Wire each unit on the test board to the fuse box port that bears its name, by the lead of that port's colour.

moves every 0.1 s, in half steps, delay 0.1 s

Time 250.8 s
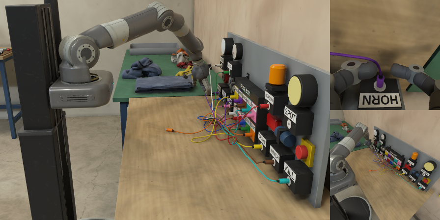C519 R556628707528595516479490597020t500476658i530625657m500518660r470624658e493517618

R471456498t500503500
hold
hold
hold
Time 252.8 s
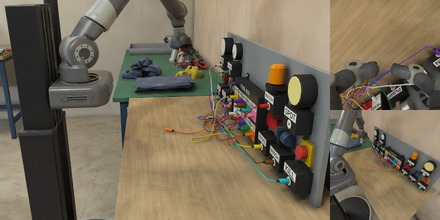C519 R522588678511599503572490569017t500479658i530625657m500518660r470624658e474476597

R489500438499562504500
R495502438499562502500
R497502439499564502500
R500508438499564502500
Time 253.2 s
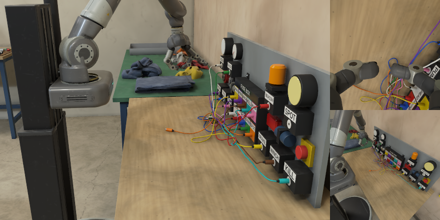C519 R519588663509600499597492521017t500479658i530625657m500518660r470624658e466468591

R499516440499562502500
R498526442499560502500
R498534442499558502500e502496490
R498538442500558500500e504500491
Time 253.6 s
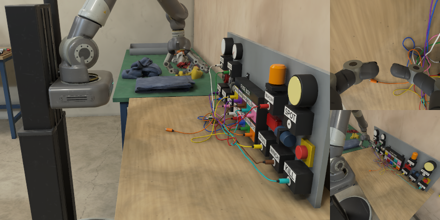C519 R519592651506600496598493479017t500479658i530625657m500518660r470624658e464467590

R497542441500558500500
R495542440500560500500
R494542442499560502500
R494542442499558502500
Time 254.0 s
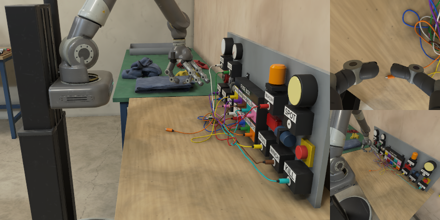C519 R518602636503600494575494434017t500479658i530625657m500518660r470624658e465467588

R492542441499558504500
R490538443497558507500
R490536443496558511500
R490536443494558515500
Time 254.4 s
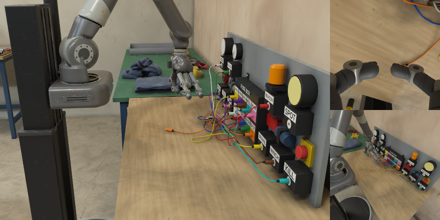C519 R516611624495600492538495408017t500479658i530625657m500518660r470624658e469468588

R488534442495558519500
R485530443499558521500
R485526443500558522500
R485524443504556518500
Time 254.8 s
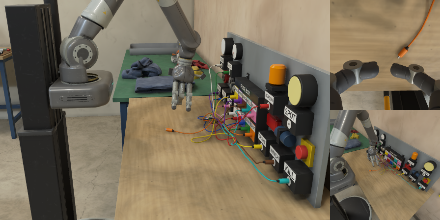C519 R513618611478597496495495400017t500479658i530625657m500518660r470624658e476472584

R484524447505554515500
R483522453503546510500
R487518461502536505500
R490520470501522503500e514504473
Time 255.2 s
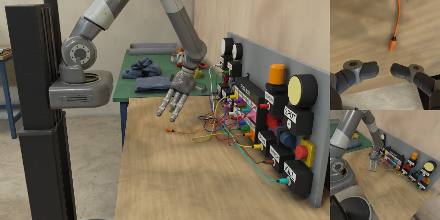C519 R509623600469595509458495409017t500479658i530625657m500518660r470624658e480474577

R493522478500510500500
R496514488
hold
hold
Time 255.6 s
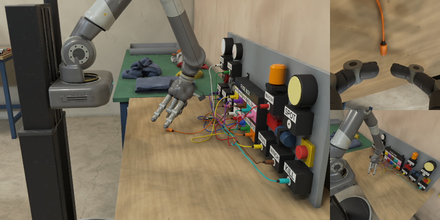C519 R508626597470595512451495413017t500479658i530625657m500518660r470624658e482474575

hold
R501518498500498500500
R501536498501496503500
R500550500501494503500
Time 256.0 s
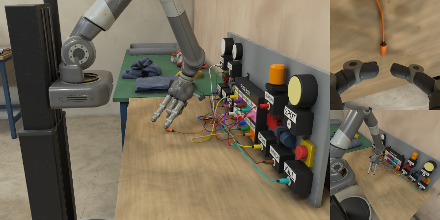C519 R508629596469595511453495412017t500479658i530625657m500518660r470624658e485477575

R500556500
R498552499
R500544500
R502532501
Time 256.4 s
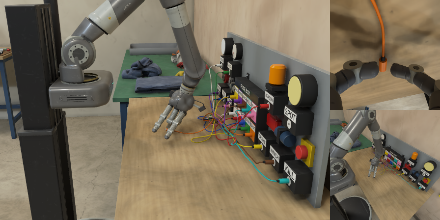C519 R508640596468594511455495411017t500479658i530625657m500518660r470624658e493485577

R500520500
hold
Rt500500501
hold
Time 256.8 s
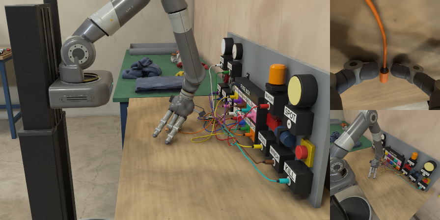C519 R508643597469594511455496411016t500479657i530625657m500518660r470624658e494487577

hold
Rt500504501m500495500
hold
Rm500495500
Rt500503501m500495500
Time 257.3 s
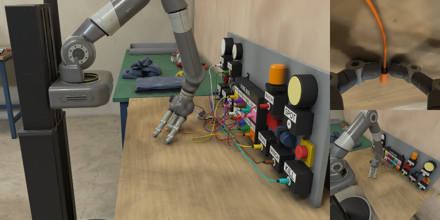C519 R508643597469594511455496411008t500483657i530625657m500514660r470624658e494487577

Rt500503501m500495500
Rt500499500i500499501m500497499
Rt500503498i500497503m500492495r500498502
Rt500507495i500493506m500486491r500494505
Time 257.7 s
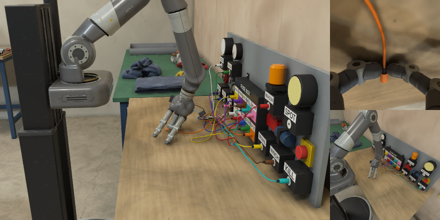C519 R508643597469594511454496411006t500483657i530625657m500512661r470624658e494487577

R499494497t500508495i500491507m500486491r500491508
R500478496t500509496i500491507m500487493r500491507
R502458488500504500500i500492506r500492506
R508440473500514500500t500507497i500492506m500489494r500494504
